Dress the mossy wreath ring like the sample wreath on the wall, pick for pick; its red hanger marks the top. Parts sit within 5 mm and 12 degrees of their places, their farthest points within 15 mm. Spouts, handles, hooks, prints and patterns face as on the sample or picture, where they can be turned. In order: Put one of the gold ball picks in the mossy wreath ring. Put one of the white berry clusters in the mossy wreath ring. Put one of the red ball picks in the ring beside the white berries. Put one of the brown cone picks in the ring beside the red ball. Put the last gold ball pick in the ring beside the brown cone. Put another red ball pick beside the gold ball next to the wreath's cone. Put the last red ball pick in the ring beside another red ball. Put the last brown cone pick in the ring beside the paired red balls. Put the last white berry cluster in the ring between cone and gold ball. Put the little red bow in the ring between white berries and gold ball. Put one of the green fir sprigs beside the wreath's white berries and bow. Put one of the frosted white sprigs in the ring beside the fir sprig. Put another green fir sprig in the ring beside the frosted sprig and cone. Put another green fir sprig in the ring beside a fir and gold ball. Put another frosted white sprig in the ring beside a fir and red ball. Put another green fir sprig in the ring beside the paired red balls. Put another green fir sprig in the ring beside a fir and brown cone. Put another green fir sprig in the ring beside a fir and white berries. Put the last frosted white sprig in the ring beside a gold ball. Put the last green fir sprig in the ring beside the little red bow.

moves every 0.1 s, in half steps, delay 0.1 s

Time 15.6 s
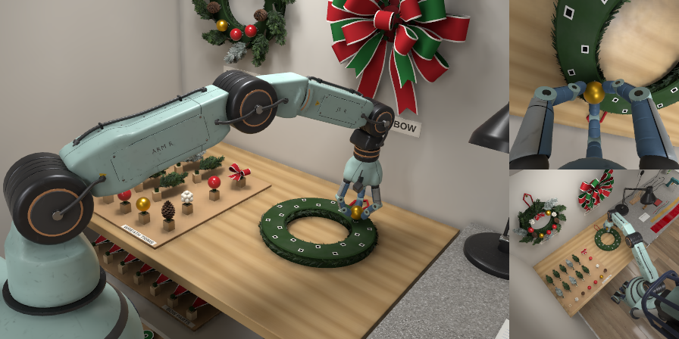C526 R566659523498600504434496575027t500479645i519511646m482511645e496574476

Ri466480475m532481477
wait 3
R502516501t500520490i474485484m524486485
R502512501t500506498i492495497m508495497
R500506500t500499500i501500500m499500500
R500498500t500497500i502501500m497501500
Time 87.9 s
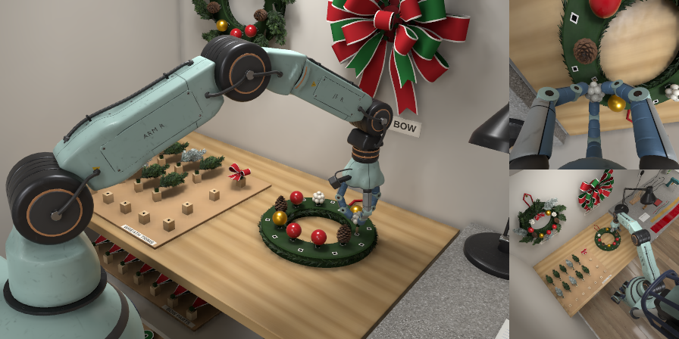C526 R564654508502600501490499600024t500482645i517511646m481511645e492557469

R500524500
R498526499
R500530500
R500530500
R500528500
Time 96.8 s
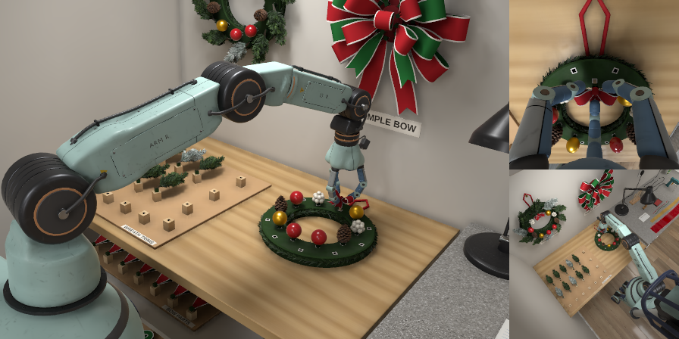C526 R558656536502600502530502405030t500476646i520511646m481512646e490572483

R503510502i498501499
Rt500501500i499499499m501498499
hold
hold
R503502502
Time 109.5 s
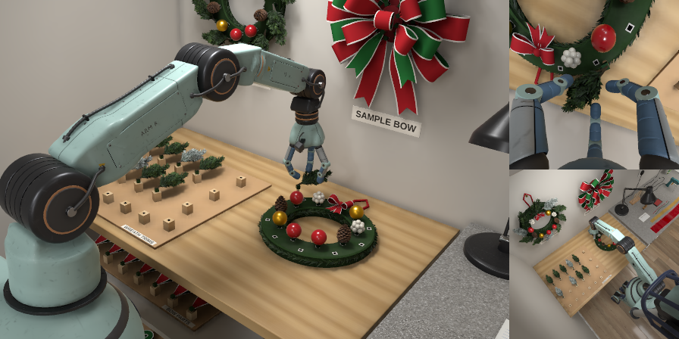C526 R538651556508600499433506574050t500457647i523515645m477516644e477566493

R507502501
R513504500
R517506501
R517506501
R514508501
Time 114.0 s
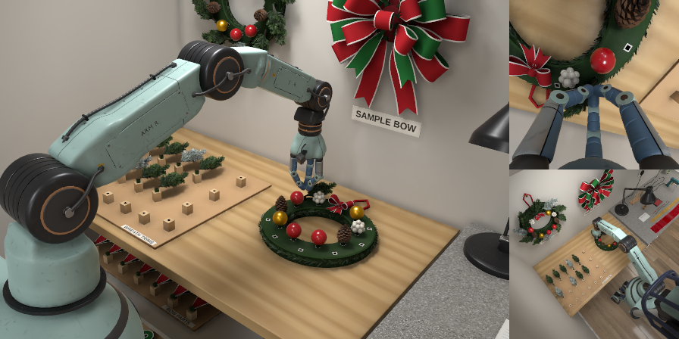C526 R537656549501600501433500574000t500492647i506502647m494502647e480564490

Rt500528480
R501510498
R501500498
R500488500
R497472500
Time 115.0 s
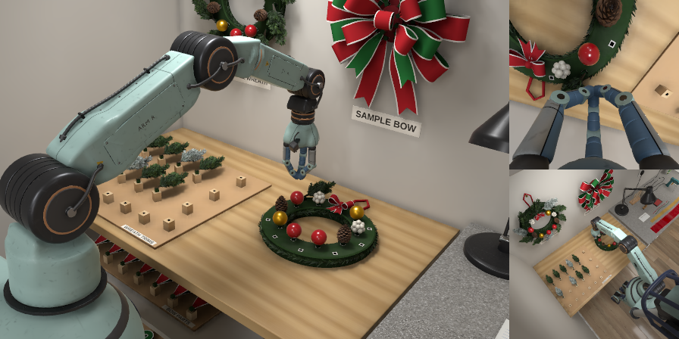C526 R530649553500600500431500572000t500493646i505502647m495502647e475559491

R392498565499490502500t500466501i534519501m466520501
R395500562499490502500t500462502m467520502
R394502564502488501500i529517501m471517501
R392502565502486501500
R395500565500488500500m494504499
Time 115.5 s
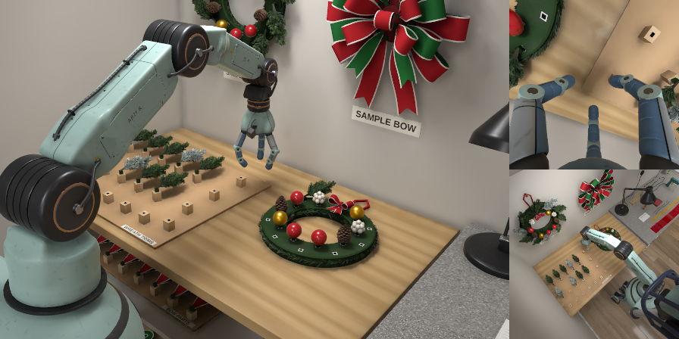C526 R504648569500600500425501566060t500459647i532517648m468517648e461556499

R395500565500488500500i502502500
R392500565502488501500m500501500
R392500565502488501500t500501500
R396502563500490503500i499500500
R400502562500490503500m501500500
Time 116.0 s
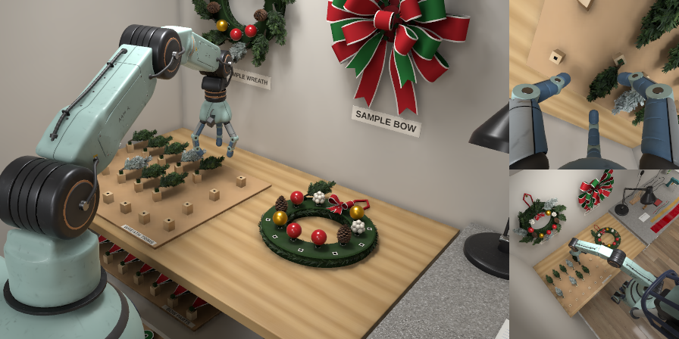C526 R472648588501600500417501556079t500452647i542523647m459523646e447561508

R418504550500492500500i499500500
R436506539
R465508521502498501500
R488506509
hold
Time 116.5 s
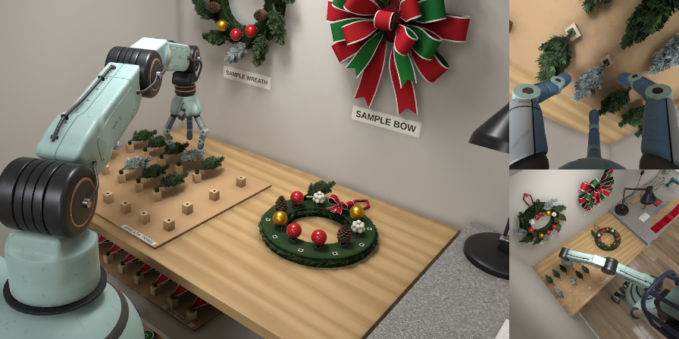C526 R452650601500600500414500551078t500453647i541523647m459523646e437573516

R500502500500500500500
hold
R500500500
hold
hold
hold
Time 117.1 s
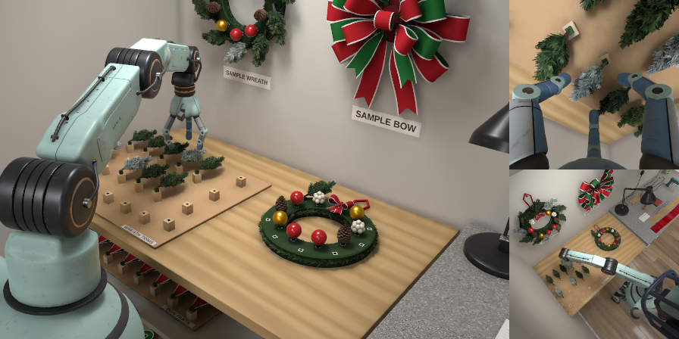C526 R451650601500600500414500551078t500453647i541523647m459523646e437574516

R500512500
R500524500t500505500i496498500m504498500
R502530501
R502530501t500505500i496498500m504498500
R501526498t500505500i496498500m504498500
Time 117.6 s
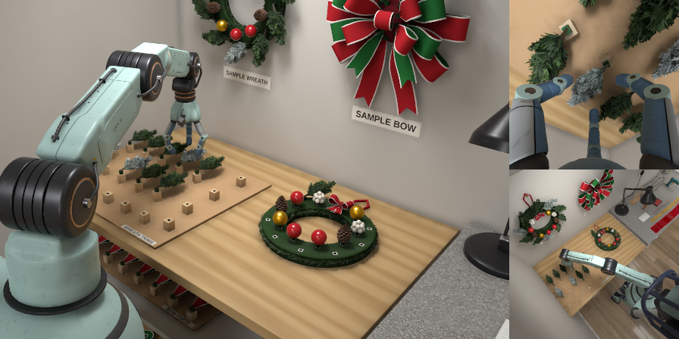C526 R451655601500600500414500551071t500457647i538522647m462522646e437575516

R500518500t500505500i495498500m504498500
R500510500t500505500i495498500m504497500
R500506500t500501500i499499500m500499500
Rt500508498i492494498m509494498
Rt500516495i483489494m518488494
Rt500522493i476485490m526484490
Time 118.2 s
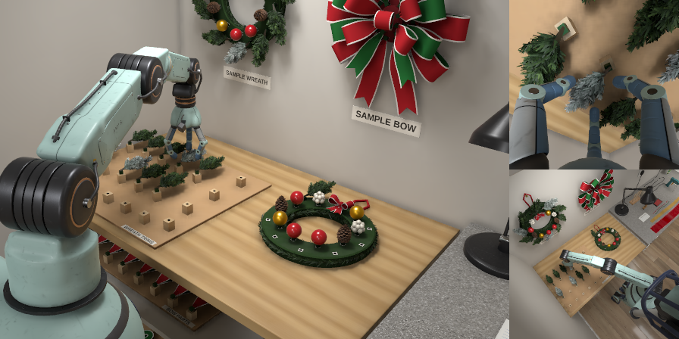C526 R451658601500600500414500551063t500461647i534520647m465521646e437577517

Ri478485491m523484491
Rt500522493i484485493m517484493
Rt500521494i492484496m509482495
R502498501t500522493i495484496m506481495
R500484500i496483496m506480495
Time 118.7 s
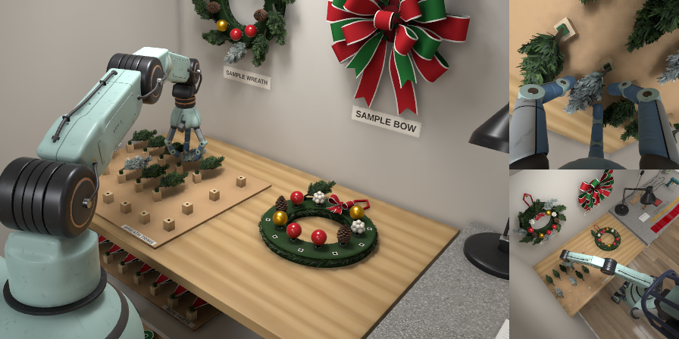C526 R451658601500600500414500551050t500461647i521519644m478521644e437577517

R503464500
R509446495i496483496m505481495
R522436485500498500500
R549442464498494499500i498484497m504481496
R575452447500490497500
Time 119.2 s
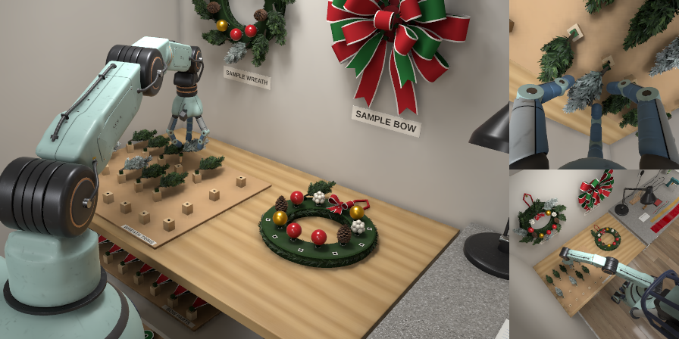C526 R454648599500600500414500550050t500459647i522517644m477518644e438570515

R589468435500488497500i499484497m503481496
R599478430500486497500
R601488430500486497500i501484497m502480495
R601494430500486497500
R599498430498484496500
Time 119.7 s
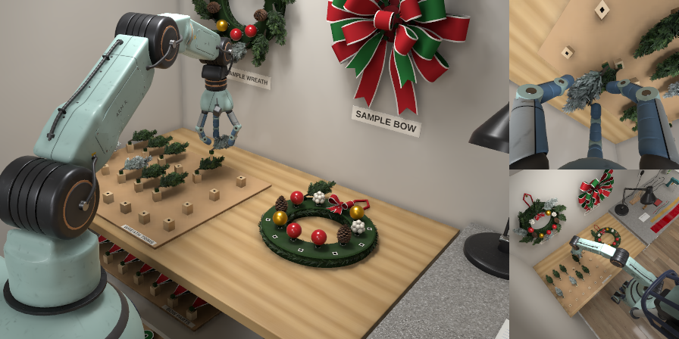C526 R478639582502600501408502540050t500458647i522516644m476517645e449552503

R600502428498484496500m501482496
R599506430498484496500
R600512431498486496500
R596520433498488496500
R591530437500490497500
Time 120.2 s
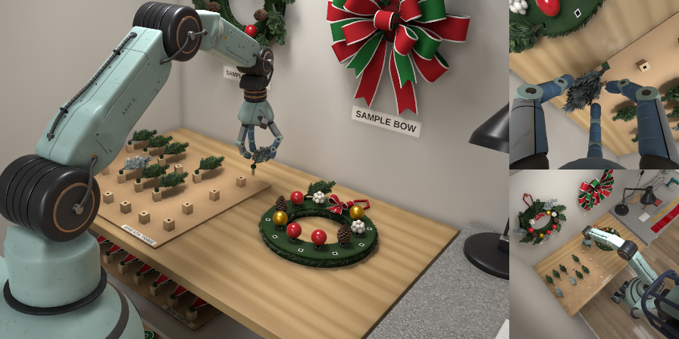C526 R506640563505600501404504526050t500457647i523516644m476517644e461547493

R566540455500492497500
R539546473
R517534488
R504514498t500526492i502484497
R499504502
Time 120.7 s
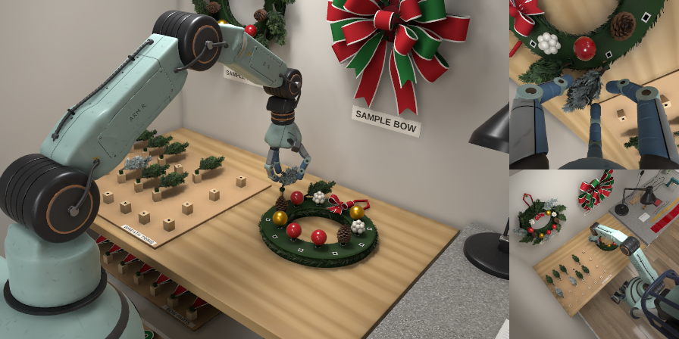C526 R522650552506600501402506520050t500457647i523516644m476517644e469550489

R497502500
hold
R500500500
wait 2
R498502496
R496502492
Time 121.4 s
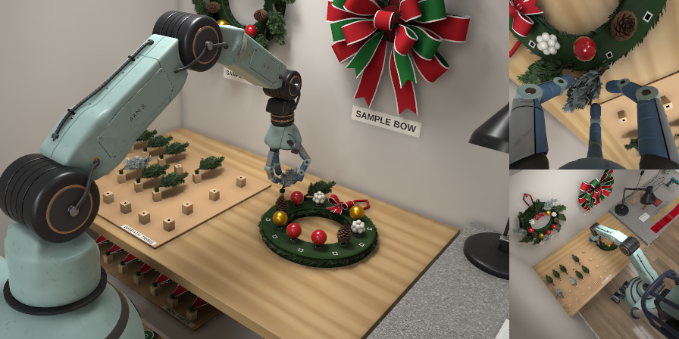C526 R522651552506600501402506520050t500457647i523515644m476517644e469550490

R496504489
R496506489
R496508492
R497512495
R498514499
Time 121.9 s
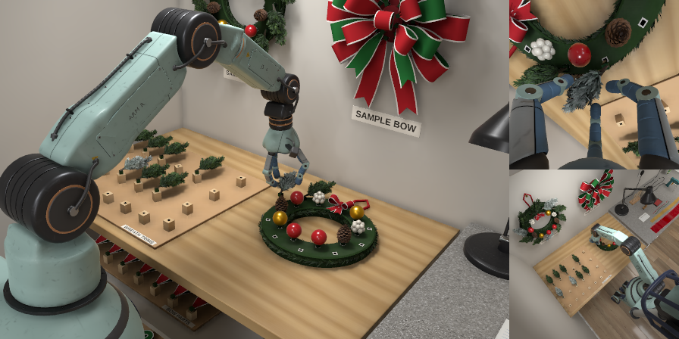C526 R520653549506600501402506520050t500457647i523515644m476517644e469549489

R499516502
R499514502504500498500
R498510499508500496500
R498508499510500497500i502485498
R498510499508500499500
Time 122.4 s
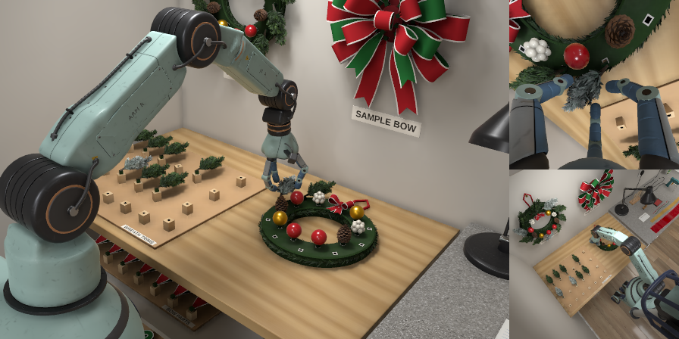C526 R520656549508600504402507521050t500457647i523515643m476516644e469548488

R500510500
R500508500
R500508500
hold
hold
R502504501500500503500t500521495i499493500m503490498
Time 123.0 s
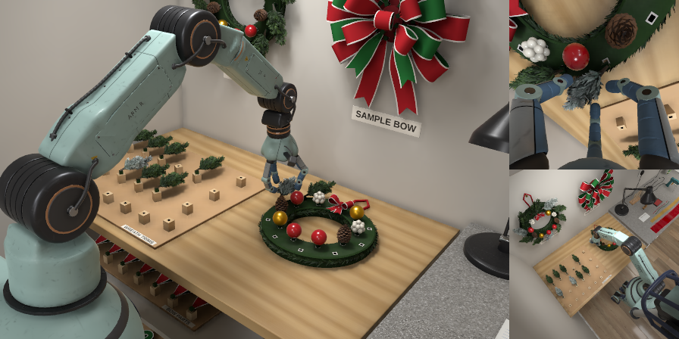C526 R520656549508599506402507520051t500456647i524515644m476516644e468548488

R502502501499500504500t500507499i500497500m501496499
R503498502496500505500t500499500i501500500m499500500
R506492502495500506500t500496500i503501500m497501500
R506484502497500508500t500495500i504502500m495501500
R506474502497500508500t500497500
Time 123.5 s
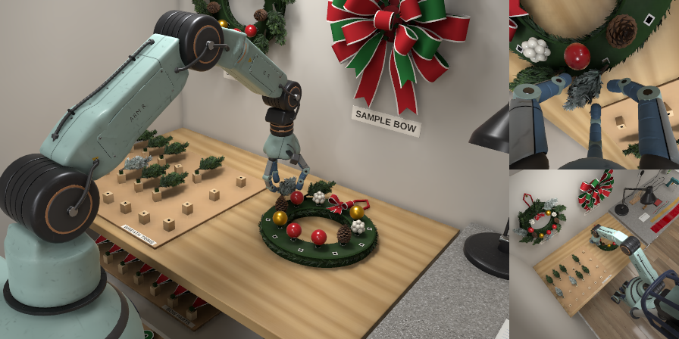C526 R521655550504600503402503520056t500453647i526516644m475518645e470550488

R503472500495500506500m497501500
R500474497496500505500t500506500i499498502m501497502
R497482490t500512500i494495502m507494502
R498490483t500512500
R497496478t500512500i492494501m510494500
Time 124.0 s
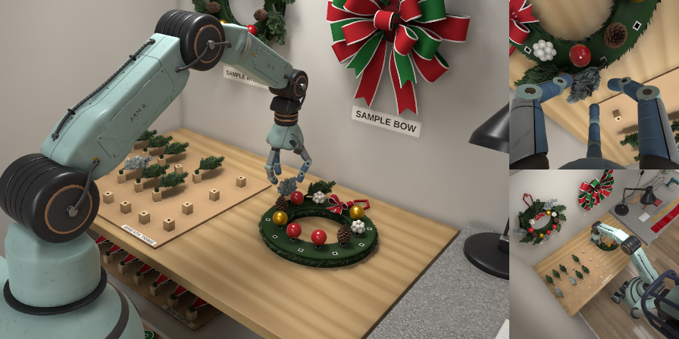C526 R521649548500600500402500520051t500459647i525515646m474515647e470549488

R495500473t500512500i491494501m511494500
R495502473t500513500i490494500m511494500
R497502478t500513500i490495500m504497500
R498504483t500513500i494497500m505497500
R499506489t500506500i495497500m505497500
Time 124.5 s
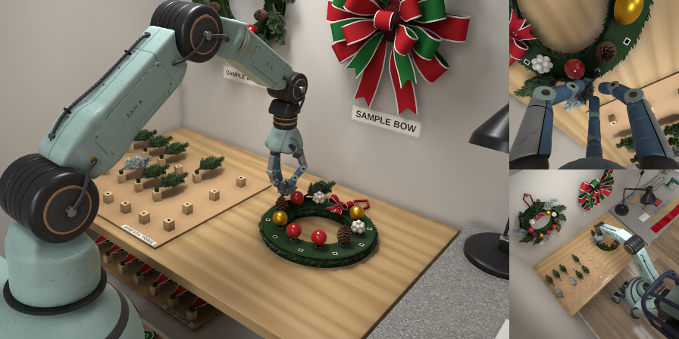C526 R520649542500600501402500520022t500475647i514508647m487508647e469545484

R499508492t500506500i495497500
R500510497t500506500i495497500m505497500
R500512500i495497499m505497499
R500514500t500506499i495497499m505497499
R498518499t500506500
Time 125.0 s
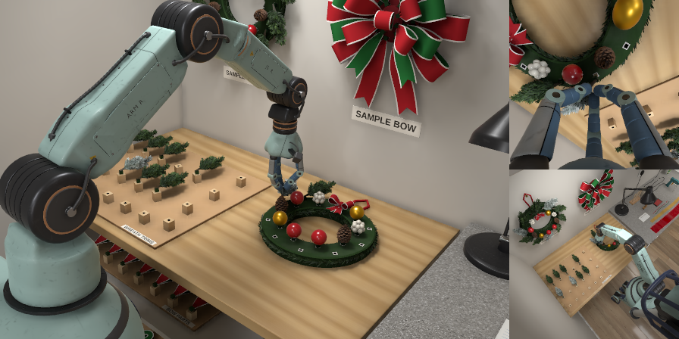C526 R520651540500600501402500520003t500487647i506504647m492504647e470545484

R500524497t500505500
R501526498t500505500i498499500
R500526497t500503498i497498498m504498498
R500530497497500500500t500513492i484490489m518490489
R501526498t500523485i472483476m530483476
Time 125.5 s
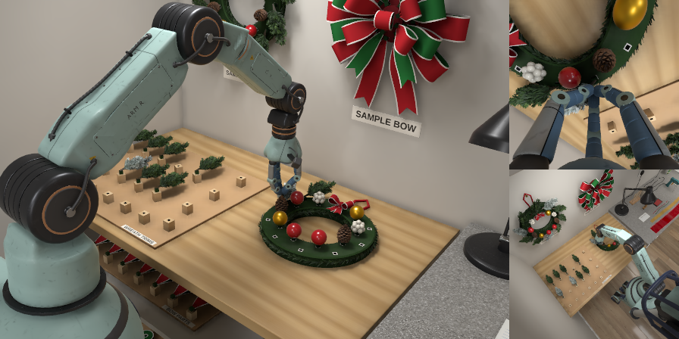C526 R520655540500600501402500520000t500492647i505503647m493504647e470546484

Rt500529479i465480466m535480466
Rt500528480i466480467m534481467
hold
Rm534481468
hold
R500504500
R500492500
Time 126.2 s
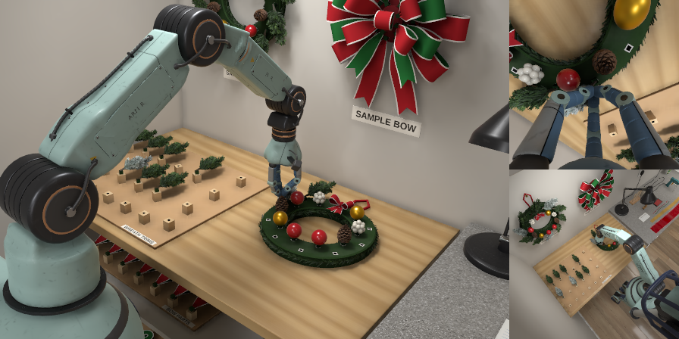C526 R520656540500600500402500520000t500494646i504502646m495502646e471547485

R500478500
R492466501
R468470508500504500500
R442476515500506500500t500526481i467481468
R416486523500508500500t500512490i480489483m520489483
